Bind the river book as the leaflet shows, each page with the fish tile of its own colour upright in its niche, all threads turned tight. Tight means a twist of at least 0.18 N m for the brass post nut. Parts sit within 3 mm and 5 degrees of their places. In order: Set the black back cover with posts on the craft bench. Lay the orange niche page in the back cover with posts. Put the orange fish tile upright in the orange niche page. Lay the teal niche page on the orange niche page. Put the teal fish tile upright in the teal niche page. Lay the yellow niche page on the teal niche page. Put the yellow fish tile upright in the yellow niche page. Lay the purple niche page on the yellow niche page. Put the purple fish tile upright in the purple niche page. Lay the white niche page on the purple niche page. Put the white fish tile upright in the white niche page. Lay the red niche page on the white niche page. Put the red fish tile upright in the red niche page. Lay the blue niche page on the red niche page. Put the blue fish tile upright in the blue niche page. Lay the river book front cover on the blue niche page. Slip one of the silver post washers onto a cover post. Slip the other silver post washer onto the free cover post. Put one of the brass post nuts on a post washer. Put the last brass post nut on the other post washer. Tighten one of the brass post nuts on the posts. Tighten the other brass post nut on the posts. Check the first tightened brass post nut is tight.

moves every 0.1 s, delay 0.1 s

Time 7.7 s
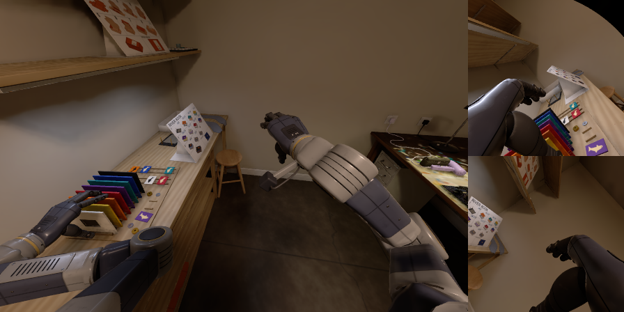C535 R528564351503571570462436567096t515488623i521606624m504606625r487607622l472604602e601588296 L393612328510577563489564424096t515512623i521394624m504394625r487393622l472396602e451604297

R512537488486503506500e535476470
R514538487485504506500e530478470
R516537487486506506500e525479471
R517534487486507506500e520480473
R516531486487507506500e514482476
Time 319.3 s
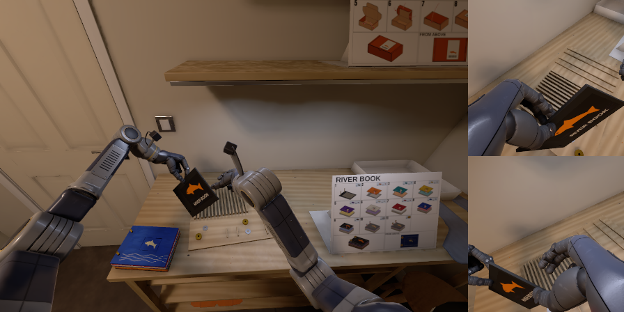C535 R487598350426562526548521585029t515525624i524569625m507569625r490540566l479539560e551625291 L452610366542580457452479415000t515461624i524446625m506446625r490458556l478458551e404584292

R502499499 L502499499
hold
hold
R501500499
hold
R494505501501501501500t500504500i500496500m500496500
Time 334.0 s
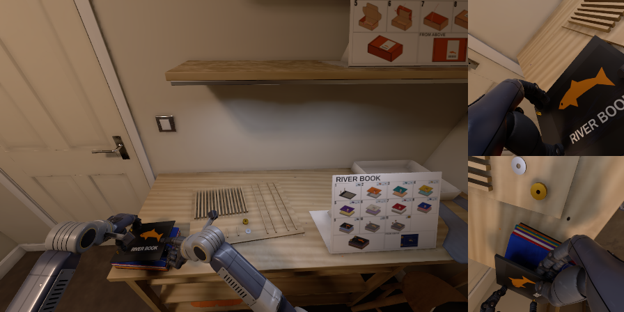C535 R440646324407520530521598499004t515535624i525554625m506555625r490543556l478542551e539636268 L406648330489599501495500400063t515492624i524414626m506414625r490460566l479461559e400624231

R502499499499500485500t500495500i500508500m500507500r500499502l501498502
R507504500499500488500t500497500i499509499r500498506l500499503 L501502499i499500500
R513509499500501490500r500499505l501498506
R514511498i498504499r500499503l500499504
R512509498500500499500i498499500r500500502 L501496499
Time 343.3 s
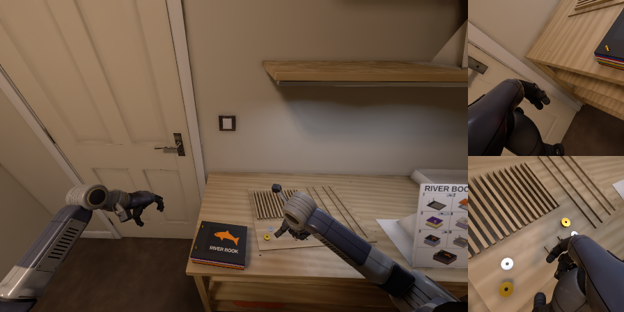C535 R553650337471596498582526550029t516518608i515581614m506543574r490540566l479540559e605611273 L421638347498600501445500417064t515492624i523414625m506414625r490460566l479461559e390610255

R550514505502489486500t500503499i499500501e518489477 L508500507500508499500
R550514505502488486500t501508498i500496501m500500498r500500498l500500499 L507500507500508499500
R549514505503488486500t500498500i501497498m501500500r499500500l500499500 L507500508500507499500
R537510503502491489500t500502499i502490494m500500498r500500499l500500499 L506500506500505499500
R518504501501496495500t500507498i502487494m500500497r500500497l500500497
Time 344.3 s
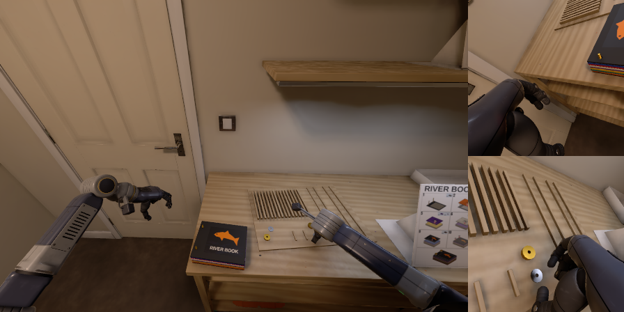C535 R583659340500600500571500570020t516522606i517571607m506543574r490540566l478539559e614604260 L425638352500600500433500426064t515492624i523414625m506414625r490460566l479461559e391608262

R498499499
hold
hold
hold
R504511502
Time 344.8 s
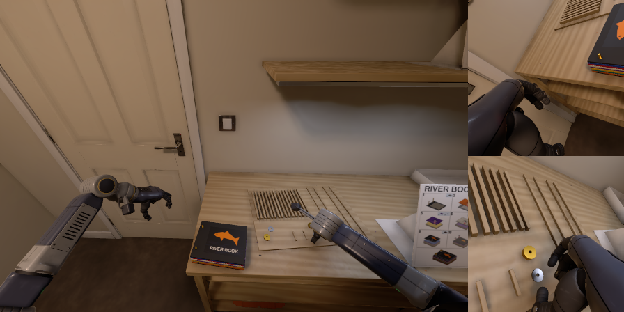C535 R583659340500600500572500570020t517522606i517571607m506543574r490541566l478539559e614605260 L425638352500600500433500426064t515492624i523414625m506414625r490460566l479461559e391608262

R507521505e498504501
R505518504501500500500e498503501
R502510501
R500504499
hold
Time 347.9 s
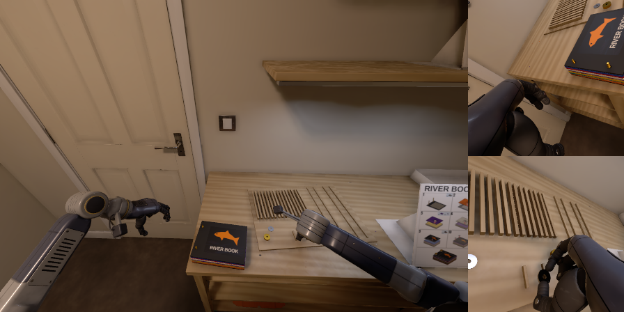C535 R559651338500600500551500586008t518530607i518562608m506544564r490542557l478542552e611603271 L429638334500600500433500426064t515492624i523414625m506414625r490460566l479461559e391614247

R447490492500484500500e482502531 L503499485
R446494492500484500500e479504531
R445497491500484500500e475504532 L500500499
R445499491500484500500e473504531
R446500492500484501500e470504529
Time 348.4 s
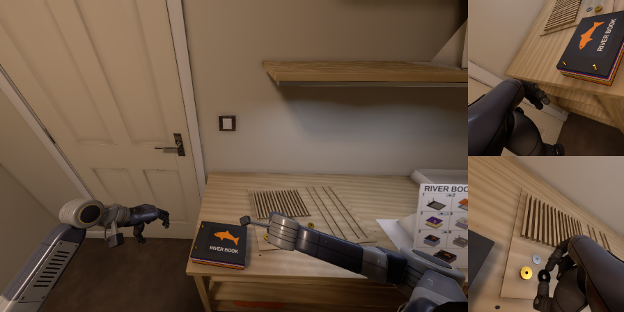C535 R529648334501600500522500597008t518530607i518562608m506544564r490542557l478542552e598605289 L430638330500600500433500426064t515492624i523414625m506414625r490460566l479461559e391616244

R446500492500484501500e468503528
R446499491500484500500e465502526
R446499491500484500500e464500524
R446500491500484501500e463499522
R446500491500484501500e462498520
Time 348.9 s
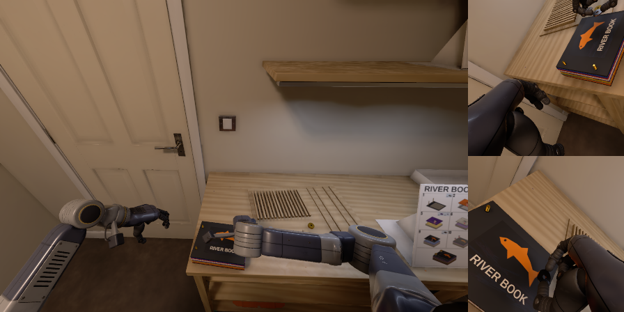C535 R498648329501600500492500600008t518530607i518562608m506544564r490542557l478542552e579606303 L430638330500600500433500426064t515492624i523414625m506414625r490460566l479461559e392616244

R446499491500484501500e461496518
R447499491500484501500e461495515
R447499492501484501500e461493513
R450499492501485501500e463493510
R470499495500491501500
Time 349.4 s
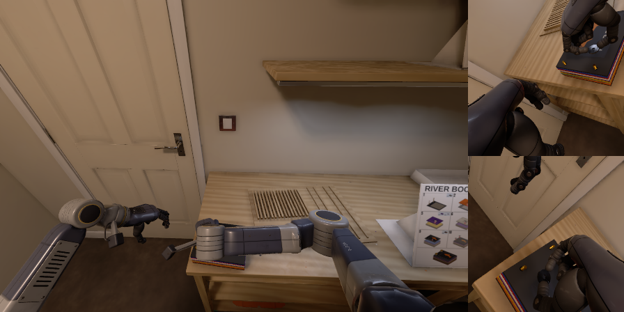C535 R469648325501600500462500593008t518530607i518562608m506544564r490542557l478542552e557602311 L430638330500600500433500426064t515492624i523414625m506414625r490460566l479461559e392616244

R491499498
hold
hold
hold
hold
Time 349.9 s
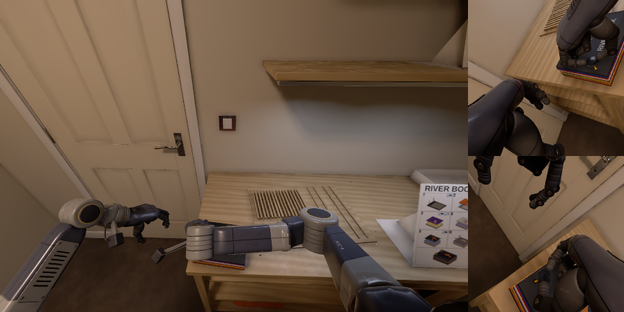C535 R466648324500600500460500592008t518530607i518562608m506544564r490542557l478542552e555602311 L430638330500600500433500426064t515492624i523414625m506414625r490460566l479461559e391616244

R502500499
hold
hold
R502499500
hold
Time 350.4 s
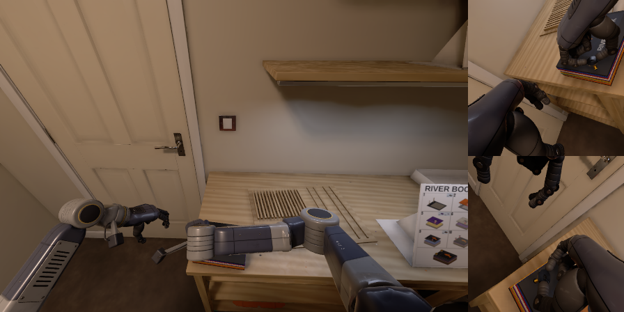C535 R467648325500600500460500592008t518530607i518562608m506544564r490542557l478542552e556602311 L430638330500600500433500426064t515492624i523414625m506414625r490460566l479461559e392616244

R501500499
R501503499
R502506500
R502507500
R502506500
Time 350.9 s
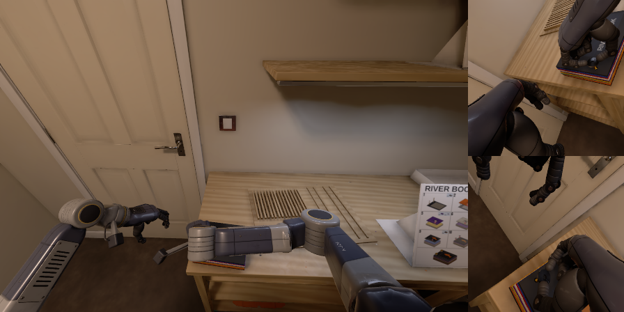C535 R467650325500600500460500592008t518530607i518562608m506544564r490542557l478542552e556603310 L430638330500600500433500426064t515492624i523414625m506414625r490460566l479461559e392616244

R501504500
R501503499
R501503499
R501502499
R501501499
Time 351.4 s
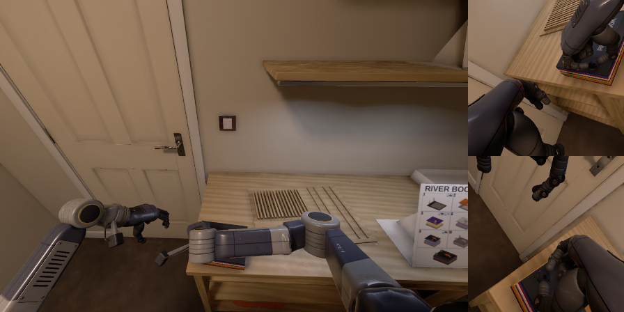C535 R467653325500600500460500592008t518530607i518562608m506544564r490542557l478542552e556604310 L430638330500600500433500426064t515492624i523414625m506414625r490460566l479461559e392616244

hold
hold
hold
R501502499
R501505499i500497499
Rt500501500i500499500
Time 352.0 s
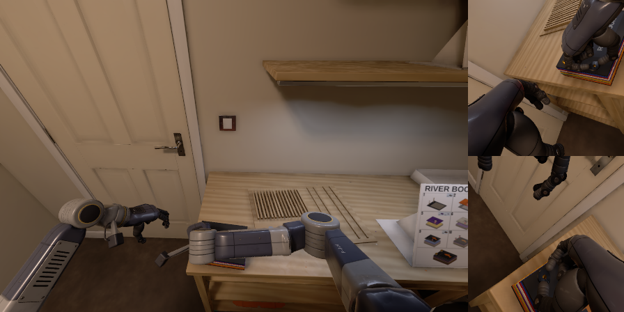C535 R467654325500600500460500592008t518530607i518562608m506544564r490542557l478542552e556605309 L430638330500600500433500426064t515492624i523414625m506414625r490460566l479461559e392616244

Rt500499500i500501500
Rt500497501i500503500
Rt500496500i500504500
Rt499495500i499506500m500499504r500499504l500499502
Rm500500506l501497503
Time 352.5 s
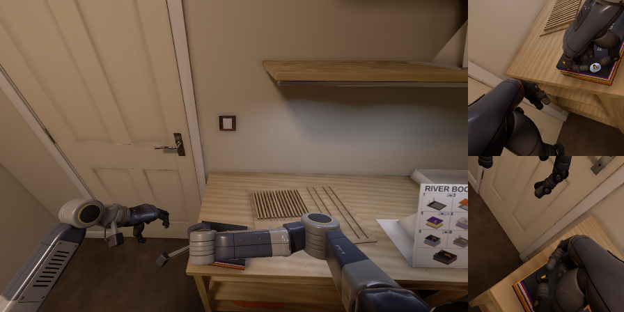C535 R467654325500600500460500592013t518526607i518566608m506544565r490542558l478541552e556605309 L430638330500600500433500426064t515492624i523414625m506414625r490460566l479461559e392616244

Rm500499507l500499503
R501498499m500500506r500500502
R501488499r500500502l500500502
R501479499t500501500e499490506
R501484499r500500502
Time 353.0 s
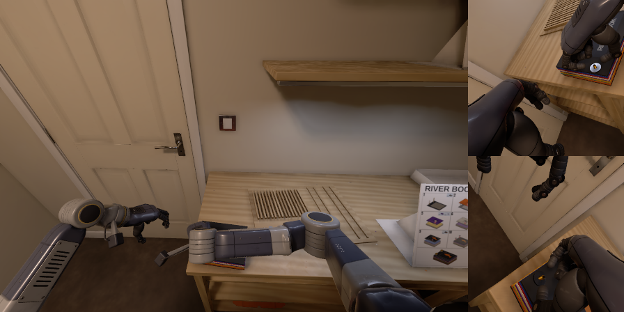C535 R467650325500600500460500592017t517525607i517569608m506543574r490541563l478539556e556603310 L430638330500600500433500426064t515492624i523414625m506414625r490460566l479461559e392616244

Rr500500502l500500502
hold
Rm500500501r500500502
R504499500500499500500t500497500i500503500l501500501 L501499501
R522499506500495500500l501500501 L502499509
R541499512500492500500e550496493 L504499518
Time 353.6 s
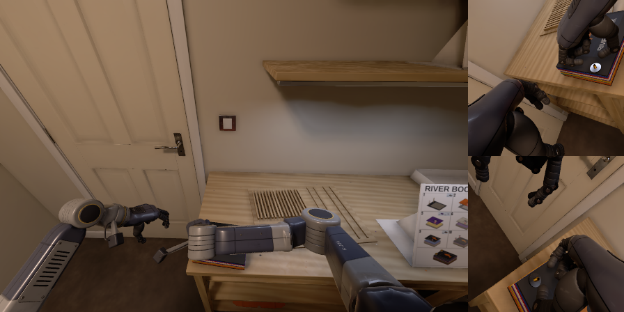C535 R469648325500600500459500591018t517524607i517571608m506543574r490541565l479539559e561602310 L430638331500600500433500426064t515492624i523414625m506414625r490460566l479461559e392615246

R551499515500490500500e559493487 L506499522
R552499516500490500500e559491483 L505499523
R551499515500490500500e555488479 L504499522
R550499514500489500500e553484476 L504500522
R549499515500489500500e547481475 L503499522
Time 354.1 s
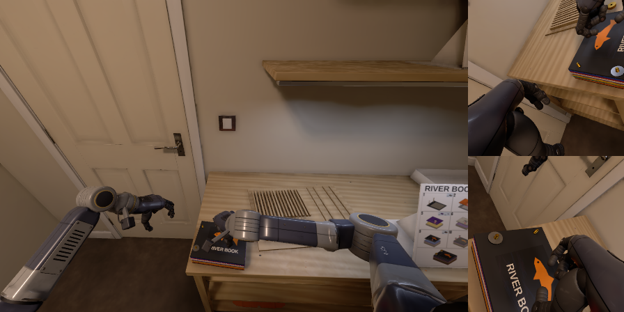C535 R495648334500600500442500582020t517523607i517572608m506543575r490541566l479539559e592597300 L432638343500600500433500426064t515492624i523414625m506414625r490460566l479461559e391611257

R550500515500490500500e541478475 L503499520
R550502515500490500500e535476476 L503499512
R549505515500490500500e530477477
R548511515500490500500 L500499499
R547516514500490500500 L499499499
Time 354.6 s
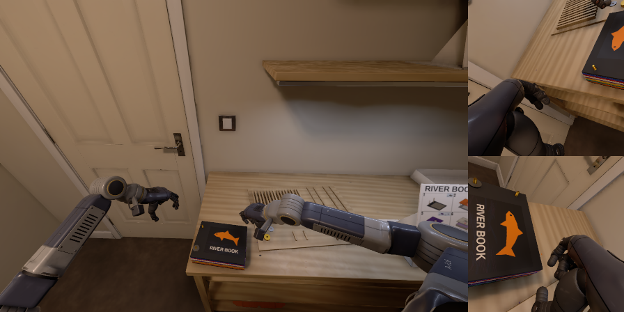C535 R522650343500600501427500569020t517523607i517572608m506543575r490541566l479539559e611585287 L433638350500600500433500426064t515492624i523414625m506414625r490460566l479461559e392608262

R545520514500490500500
R541522512500491500500
R524514507
R507504501500498500500
hold
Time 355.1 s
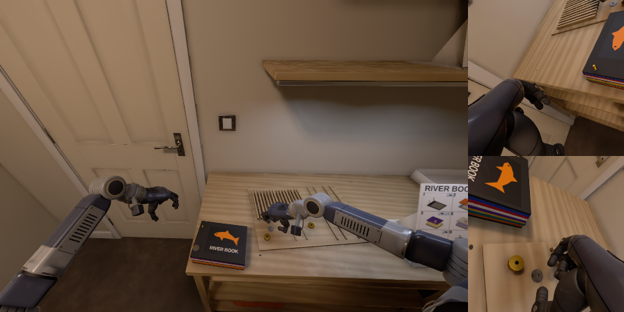C535 R541659349499600500419499558020t517523607i517572608m506543575r490541566l479539559e614587280 L432638351500600500433500426064t515492624i523414625m506414625r490460566l479461559e392608262

hold
hold
hold
hold
R499499499
hold
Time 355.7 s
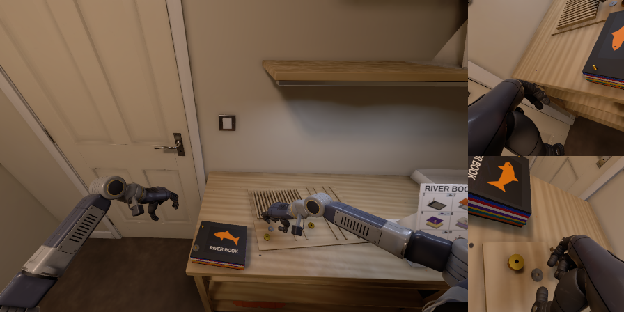C535 R541659349500600500419500558020t517523607i517572608m506543575r490541566l479539559e614587280 L433638351500600500433500426064t515492624i523414625m506414625r490460566l479461559e392608262

hold
hold
R496511501
R493521504e491510509
R494518503
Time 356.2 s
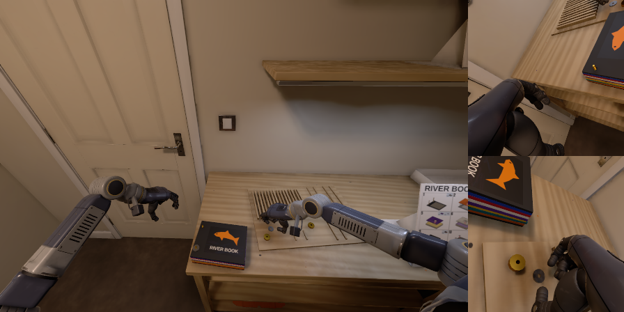C535 R539664350500600500419500558020t517523607i517572608m506543575r490541566l479539559e612590282 L433638351500600500433500426064t515492624i523414625m506414625r490460566l479461559e392609262

R498510500
R500504499
hold
hold
Rt500504499i500496500
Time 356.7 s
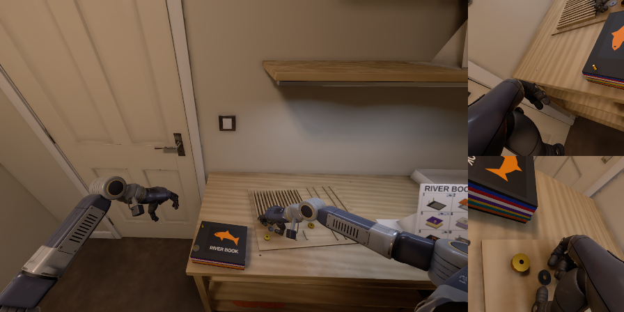C535 R539666351500600500419499558020t517523607i517572607m506543575r490541566l479539559e611591283 L433638351500600500433500426064t515492624i523414625m506414625r490460566l479461559e392609262

Rt500505499i500495500
hold
Rt501503500i501496500
Ri500496501
Ri500496501
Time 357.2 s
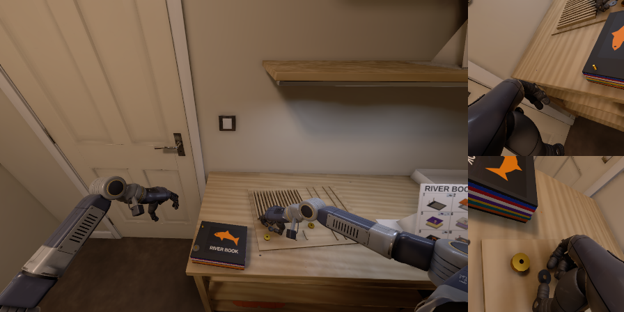C535 R539666351500600500419500558011t517528606i518566607m506543575r490541566l479539559e611591282 L433638351500600500433500426064t515492624i523414625m506414625r490460566l479461559e392609262

Rt500502501i500496501
Rt500503500i501495500
Rt500503500i501495500
Rt500501500i500499500
Rt500501499i500498499m500500499
Rt500503498i500496498m500500497r500500497l500500497
hold
Rt500504498i501495498m500500497
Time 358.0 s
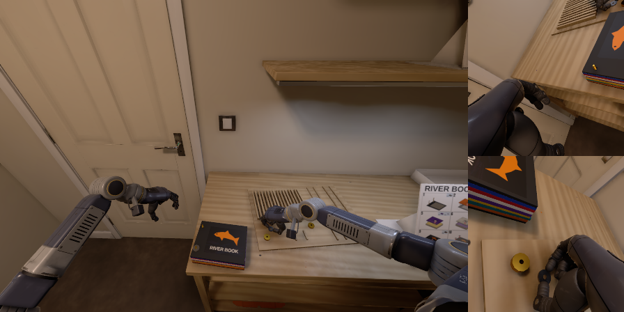C535 R539666351500600500419500558008t518530606i518562608m506543573r490541564l479539558e611591282 L433638351500600500433500426064t515492624i523414625m506414625r490460566l479461559e392609262

Rm500500497r500500497l500500498
Rm500500497l501501498
Rm500500497r499500497l501501498
R500499499m500500497r499500497l500501498
R500494499
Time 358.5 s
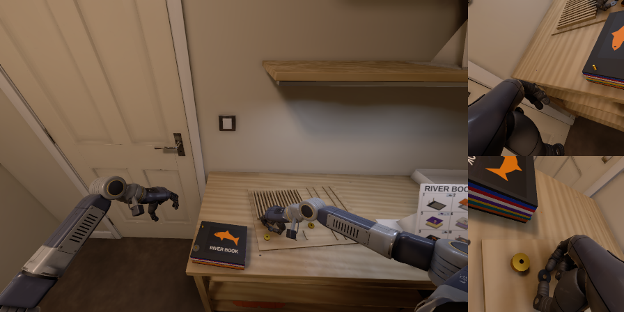C535 R539666351500600500419500558008t518530606i518562608m506543568r490541560l479540554e611591283 L433638351500600500433500426064t515492624i523414625m506414625r490460566l479461559e392609262

R497487499m500500497r500501498l500501498
R485478498
R472472497500499500500
R464470497e490480524
R460472496500499500500
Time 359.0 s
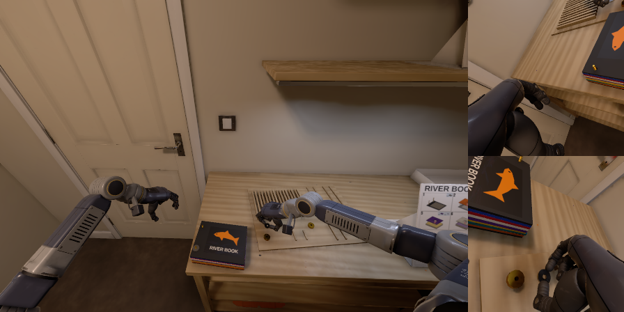C535 R531656350500600500418500557007t518530606i518562608m507543565r490541558l479541552e609584289 L433638351500600500433500426064t515492624i523414625m506414625r490460566l479461559e392608262

R456479496500499500500
R453486496500498500500
R452493496e470497530
R451498496500499500500e467499529
R451500496500499500500e464504526
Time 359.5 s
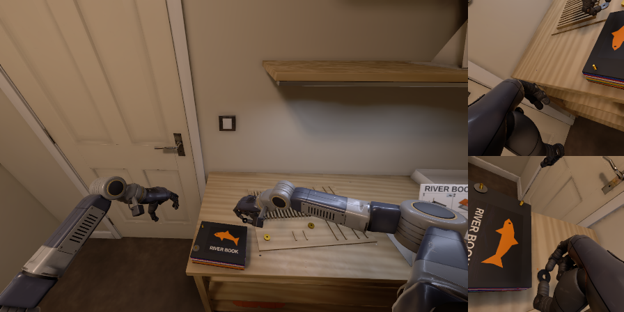C535 R506648348500600500417500555007t518531606i518562608m507543565r490541558l479541552e595581304 L433638351500600500433500426064t515492624i523414625m506414625r490460566l479461559e392609262

R451499495501499500500e463505523
R452499495501498501500e461503521
R451499496e458503519
R451499496500499500500e457503516
R455499496500499500500e457503513
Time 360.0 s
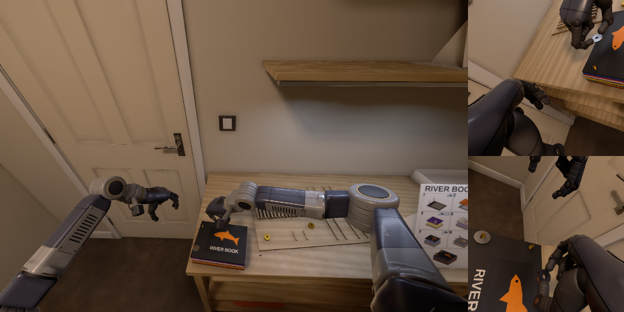C535 R478648346500600500415500553007t518531606i518562608m507543565r490541558l479541552e573583315 L433638351500600500433500426064t515492624i523414625m506414625r490460566l479461559e392609262

R473499497
R492499498
hold
hold
hold
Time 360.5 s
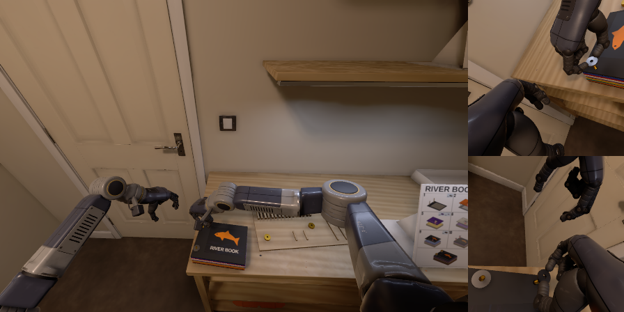C535 R468648345500600500415500553007t518531606i518562608m507543565r490541558l479541552e567583317 L433638350500600500433500426064t515492624i523414625m506414625r490460566l479461559e392609262

hold
R501504500
R502508500
R502508500
R502506499
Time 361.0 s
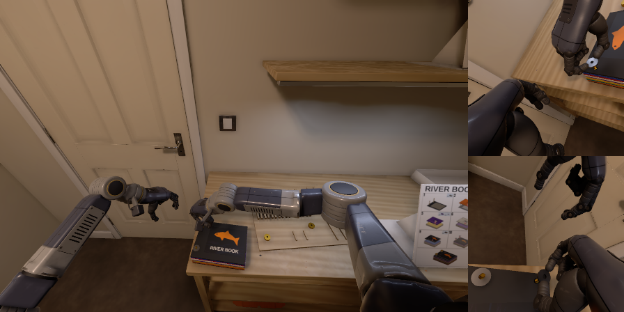C535 R469650346500600500415500552007t518531606i518562608m507543565r490541558l479541552e567585316 L433638351500600500433500426064t515492624i523414625m506414625r490460566l479461559e392609262

R501504499
R501503499
R501503499t499502499m500501500r500501499
R501502499
R501501499
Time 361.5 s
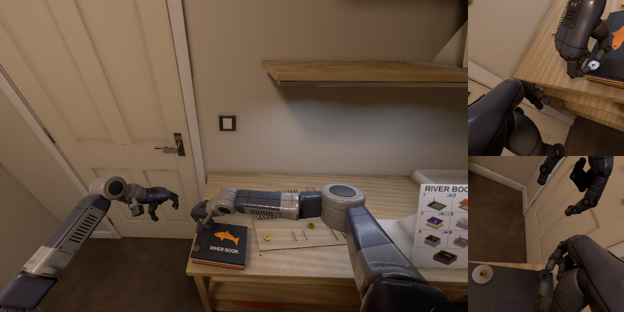C535 R469653346500600500415500552008t518530607i518562608m507544565r490542557l479541552e567586316 L433638351500600500433500426064t515492624i523414625m506414625r490460566l479461559e392609262

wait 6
R501499499
hold
hold
R501502499
R501504499i501496498
R501504499t500501500i500499500
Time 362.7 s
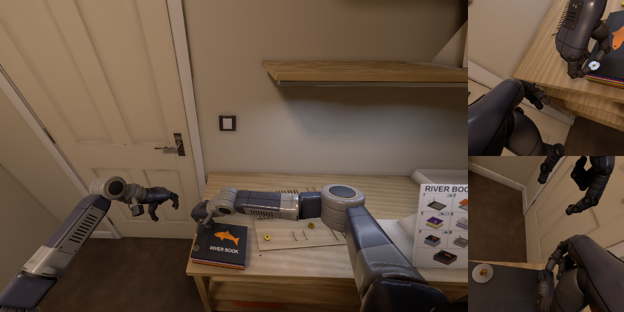C535 R469654346500600500415500552008t518530607i518562608m507544565r490542557l479541552e567587316 L433638351500600500433500426064t515492624i523414625m506414625r490460566l479461559e392609262

Rt500499500i500501500
Rt500497500i500502500
Rt500496501i500504500
Rt499495501i499506500m500499504r500500502l500498502
Rt499497500m500500506r500497504l501498503
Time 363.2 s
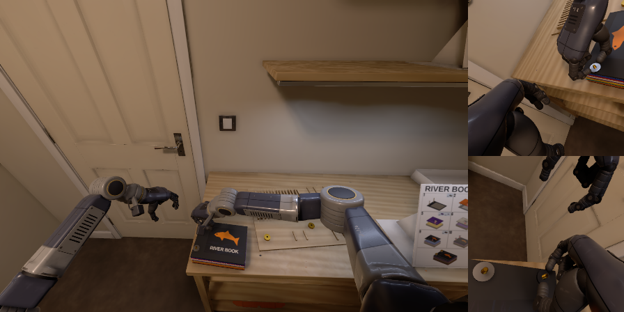C535 R469655346500600500415500552012t518527607i518565608m507544565r490542557l479541552e567587316 L433638351500600500433500426064t515492624i523414625m506414625r490460566l479461559e392609262

Rm500500506r500498506l501498504
R501497499t500500499m500500505r500500504l500499505
R501487499m500500504r500500504
R501479498l500500503e502487503
R501485498r500500502
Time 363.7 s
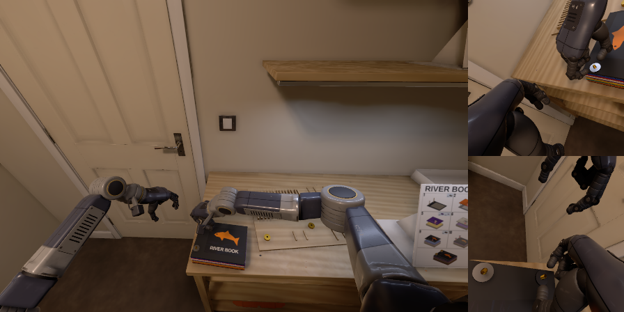C535 R469651346500600500415500552016t517525607i517569608m507544573r490540564l478539558e567584316 L433638350500600500433500426064t515492624i523414625m506414625r490460566l479461559e392609262

Rr500500502
R500499499
hold
hold
Rt500498504i500504506m499499505
Rt501488513i500515515m499502521
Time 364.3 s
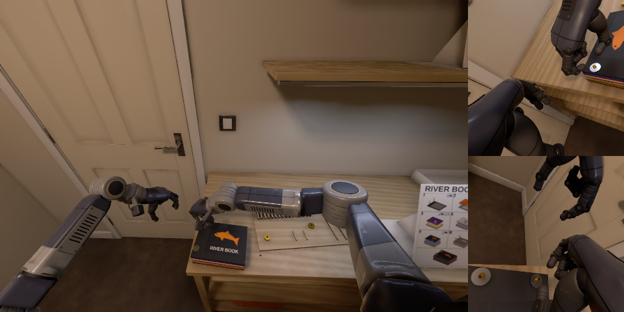C535 R469649346500600500415500552016t517525607i517569608m506544574r490540566l479539559e567583317 L433638350500600500433500426064t515492624i523414625m506414625r490460566l479461559e392609262

Rt501476517i504528516m498523542
Rt500468512i506530509m500555544
Rt498474504i505518502m501554529
Ri504506500m502536510
Rt498495499i502503500m501518501
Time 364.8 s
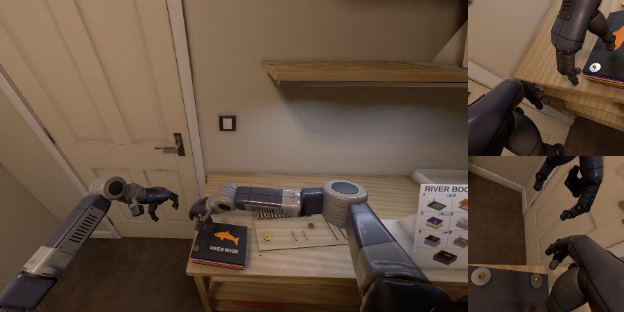C535 R469649346500600500415500552093t517491624i522603625m506594626r490540566l479539559e567583317 L433638350500600500433500426064t515492624i523414625m506414625r490460566l479461559e392609262

Rm500509500
R501499499t499503501i500501500m500501499
R513492500500502500500t500511501i500487501m500490499
R532480500500507500500t500511501
R546476501501511500500t500512500i500488500m500488500e539486490
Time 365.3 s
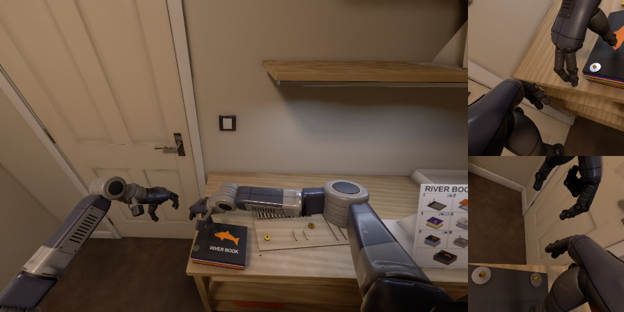C535 R473646346500600500416500555088t515495625i523597626m506599625r490540566l479539559e574582315 L433638350500600500433500426064t515492624i523414625m506414625r490460566l479461559e393609262

R552482501500512500500t500511500i500491499m500488500e543488485
R554490501500512500500t500512500i500489500m500488500e543494480
R554495501500513500500t500514500i500488500m500488500e540497477
R554498501500513499500t500512500i500488500m500488500e539498474
R554500501499512499500t500501500i500499500m500499500e535500472
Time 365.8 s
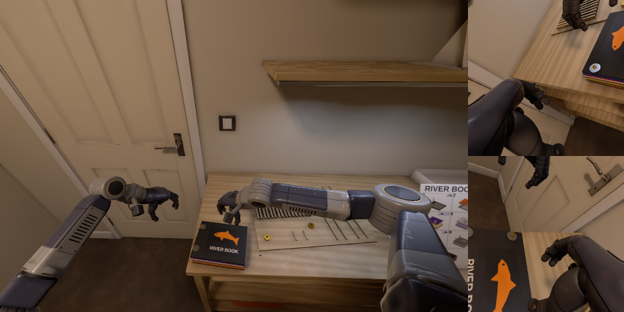C535 R501639347500600501432499573052t515513624i524580625m506581625r490540566l479539559e597578304 L433638351500600500433500426064t515492624i523414625m506414625r490460566l479461559e392609262

R554500501499512500500t500504500i500497500m500498500r500500498l500500499e533497470
R554500501500513500500t500502500i500497500m500497500r499500500l500500501e531496468
R554499501500513499500e528497467
R553499501500513499500i500499500m500499500r500500501l500500501e524498467
R553501501500513500500t500507499i500497499m500497499r500500498l500500498e522496466
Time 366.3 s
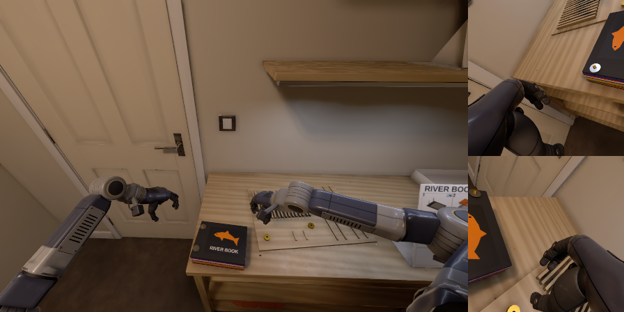C535 R531639348500600500451500587041t515518625i524574625m506574625r490540566l479539560e614577285 L433638351500600500433500426064t515492624i523414625m506414625r490460566l479461559e392609262

R553503501500512500500t500502500i500499500m500499500r501500500l500500499
R553507501500512500500t500506499i500496499m500496499r500500498l501500498
R552512501500512500500t500498500i500501500m500501500r500500501l501500501e511502471
R550516501500512500500
R550520502500512499500m500502501l500500501
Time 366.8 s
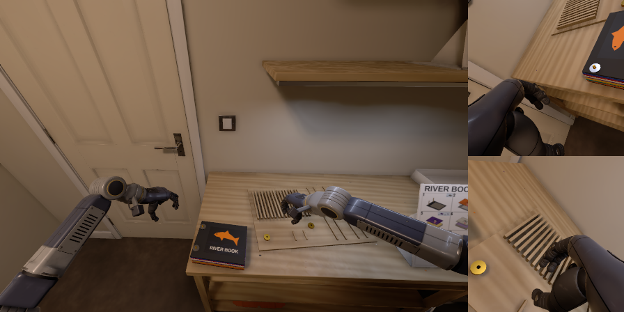C535 R560643350500600501473499596035t515522624i524572625m506573625r490540565l479539559e622577267 L433638351500600500433500426064t515492624i523414625m506414625r490460566l479461559e392609262

R548522501500512499500
R547524501500511500500e502509483
R535518501500508500500e501505490
R515507499
R502500499
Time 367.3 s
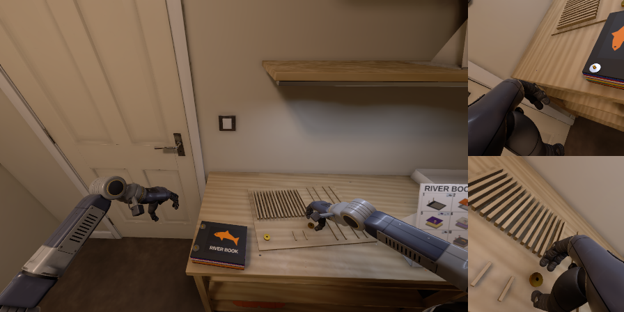C535 R583654351500600500492500600038t515520624i524573625m506574625r490540566l479539559e623581259 L432638351500600500433500426064t515492624i523414625m506414625r490460566l479461559e392609262

hold
hold
hold
hold
R498499499
hold
